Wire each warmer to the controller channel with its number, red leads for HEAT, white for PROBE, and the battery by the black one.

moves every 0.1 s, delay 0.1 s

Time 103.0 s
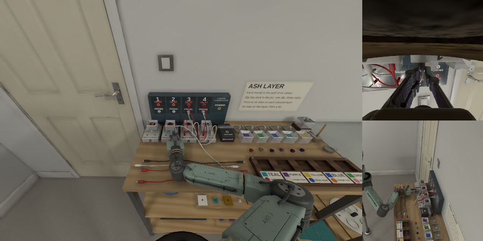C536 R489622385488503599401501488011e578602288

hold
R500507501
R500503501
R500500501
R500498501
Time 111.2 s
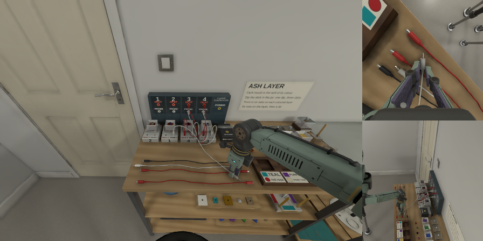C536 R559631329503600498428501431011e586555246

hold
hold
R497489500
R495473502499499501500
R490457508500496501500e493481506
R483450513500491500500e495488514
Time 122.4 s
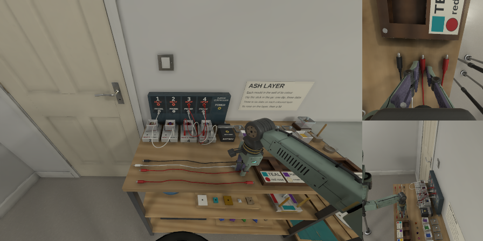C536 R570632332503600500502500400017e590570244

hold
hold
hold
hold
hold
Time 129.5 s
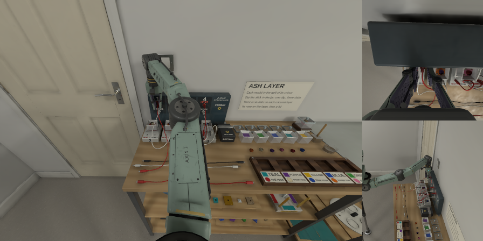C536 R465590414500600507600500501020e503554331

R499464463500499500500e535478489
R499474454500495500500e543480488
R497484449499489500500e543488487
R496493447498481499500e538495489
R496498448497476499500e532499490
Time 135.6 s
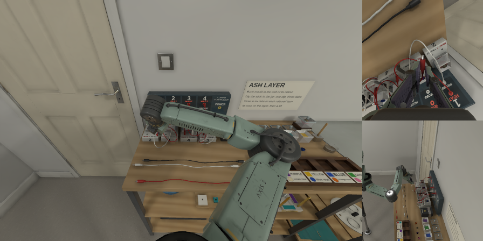C536 R474603370491578562411466531010e565570307

R505504518527485488500
R505506517528487487500
R505507516528489487500
R505509516529491486500
R505511516528493486500
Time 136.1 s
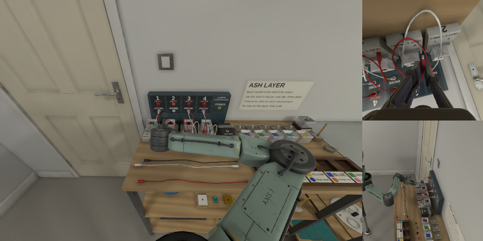C536 R477606379489541590402483496010e571576301

R503514515526495488500
R502516513523497490500
R501515510518498494500
R501513507513499499500
R500508504507500501500
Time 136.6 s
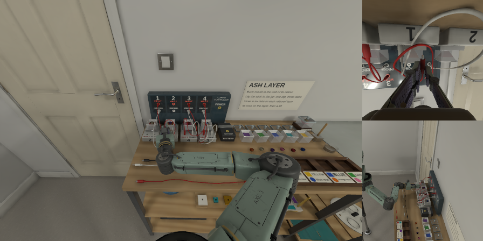C536 R478615385487507599401501487010e571589301

R500503501
hold
hold
hold
R500502500500500499500
R500503500500500498500
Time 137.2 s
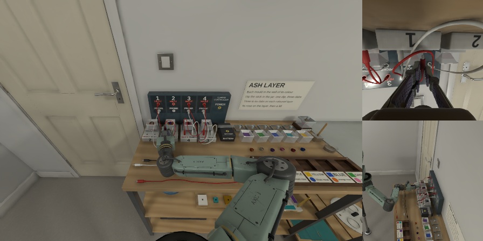C536 R478615385487506599401501487010e570591301

R500504500
R500505500
R500505500
R500504500
R500503500
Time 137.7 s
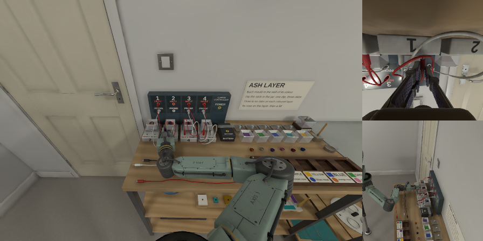C536 R478617385488506599401502487010e570592302

R500504500
R500505500
R500507500
R500509500
R500512500
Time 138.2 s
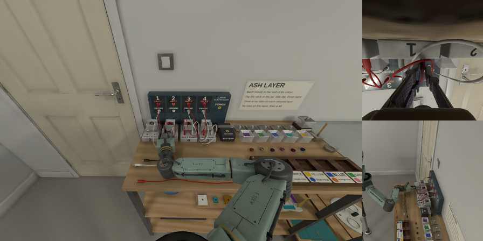C536 R478619386488505599401502487010e570594302

R500513500
R500514501
hold
hold
R500505501
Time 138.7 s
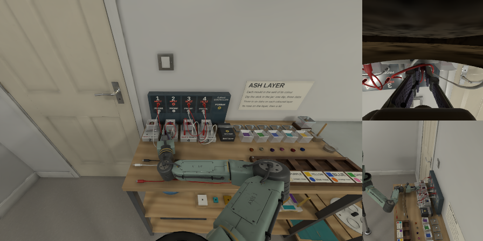C536 R478621386488503599401502487010e570596302

R500501501
R500498501
R500497501
hold
R500497500
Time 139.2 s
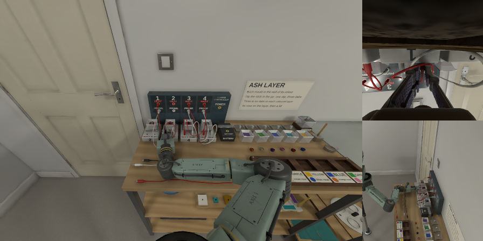C536 R478620385488507599401502487010e570593302

hold
hold
R500497500501500500510
hold
hold
hold
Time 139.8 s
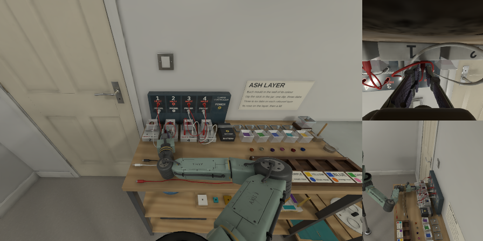C536 R478619385488506599401502487021e570593302

hold
hold
hold
hold
R501499494
R502497488498500500497
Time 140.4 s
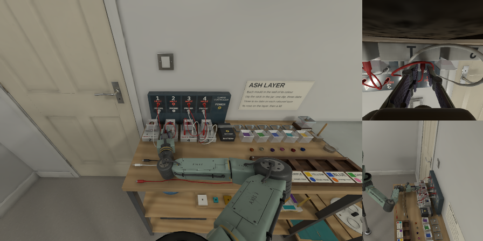C536 R478619384487506599401502487021e570593301

R502490484491500499500
R502483484482500498500
R500482485475501500500
R499483487471502502500
R498484489469502503500
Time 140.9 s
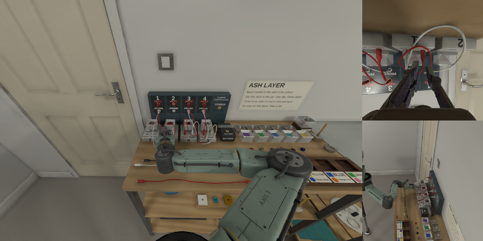C536 R479612377489538592401498489018e572575299

R496484489468505505500e493477505
R495485488466508507500e489498514
R493486487463511509500e481495521
R490484485461516509500
R486483482459521508500
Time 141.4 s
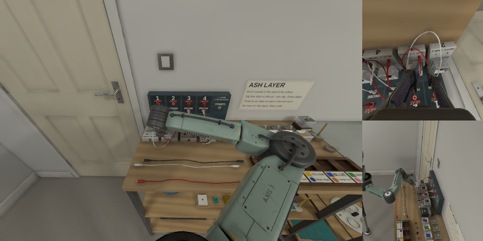C536 R475602369492588548403483516018e564565307

R484485480460524507500
R481488478465529505500e462484526
R477490475470534503500e464483521
R472494472479538501500e469488517
R468501469489540501500e477494512
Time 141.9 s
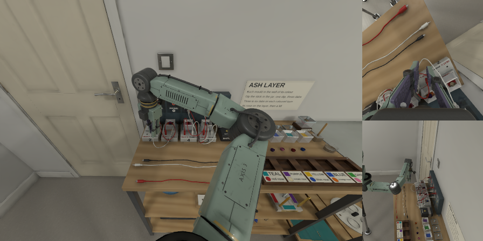C536 R464596358496600502427496568018e546558319

R467511468496541500500e484494507
R466520467499542500500e484493506
R469529470499538500500e487495505
R477535477499531501500e490501505
R486535485499524501500e494506505
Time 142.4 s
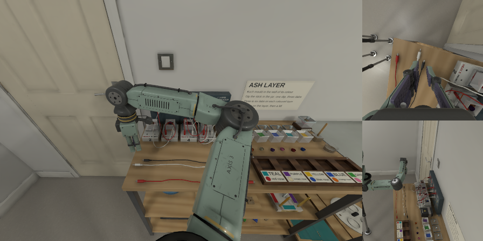C536 R447610341497600501490499600018e538555322

R492530492499516501500e497508504
R497520497499508500500
R499509499
hold
hold
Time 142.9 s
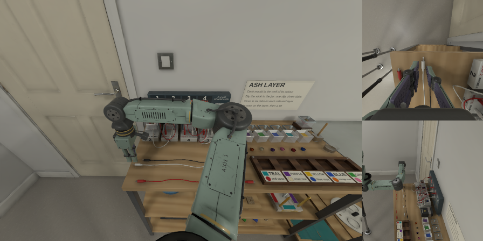C536 R446616340497600500501500600018e537557324

hold
R506506501
R511512501
R513519501
R511523500
R508523500e509508498
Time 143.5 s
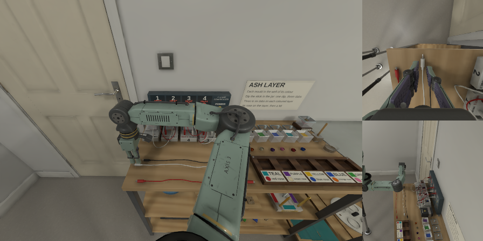C536 R451624340497600500501500600018e541562323

R504519499
R501514500
R499510500
hold
hold
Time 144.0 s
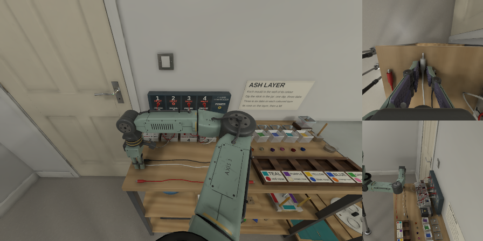C536 R451630340497600500501500600018e542564323

R500501500500501500483
hold
hold
hold
hold
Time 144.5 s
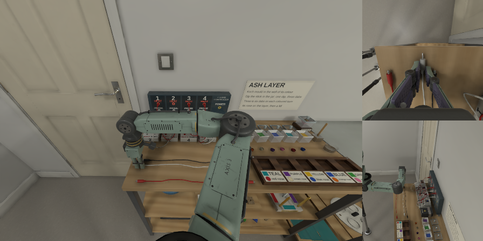C536 R451630340497600500502500600011e542564323

hold
hold
hold
R500486502501498501500
R500470505501495501500
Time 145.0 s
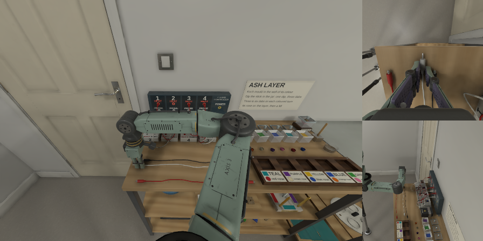C536 R451628340496600500501500600010e542563323

R500460512500485500500e497485498
R499459518501476499500
R499465523507471499500
R499473524513470499500
R499480525518471498500e503490495
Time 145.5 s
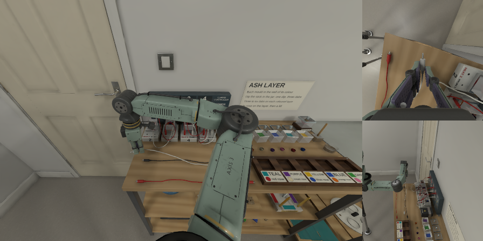C536 R451610350496600508461491592010e541558322

R499486525521472497500e506489493
R499490524523473496500
R499492523523475494500
R499495522525476492500
R499497522526477491500e508492492
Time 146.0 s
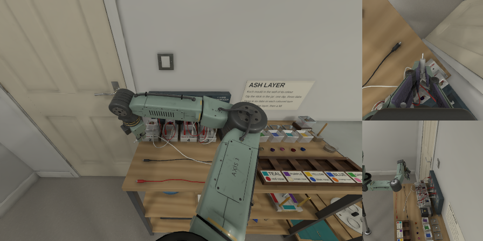C536 R451604363493589545422467553010e544554319

R500499521526479489500e508494493
R501500520526481488500e506509499
R501502520527483486500e505510501
R501504520528485486500
R502505519529487485500
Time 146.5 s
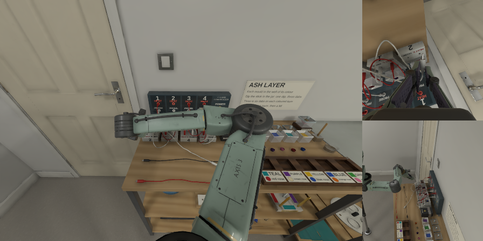C536 R451605374490560579404474507010e546555318

R503506519529489484500
R504508518529492485500
R507511518530495487500
R512514516527497493500
R516515514522499498500
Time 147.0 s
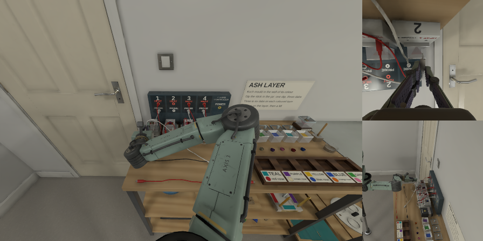C536 R454610383488516598401500488010e543559322

R520512509513500501500
R518507504
R513503502
hold
hold
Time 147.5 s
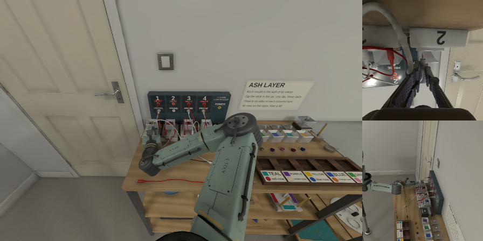C536 R462614386487505599401501487010e546564321

hold
hold
R499501500500500499500
R499503500500500498500
R499505500
R500505500
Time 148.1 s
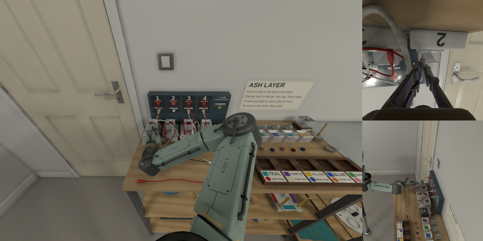C536 R461615386488505599401502488010e546564321

R500505500
R500504500
R500504500
R500504500
R500507500e498501502
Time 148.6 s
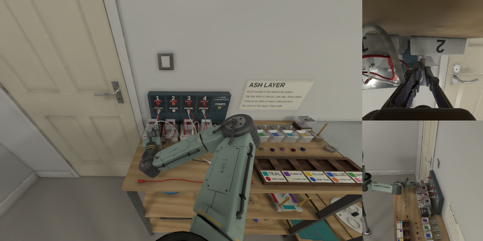C536 R461617386488505599401502488010e545566322

R500510499
R500512500
R500514500
R500513500
R500514500
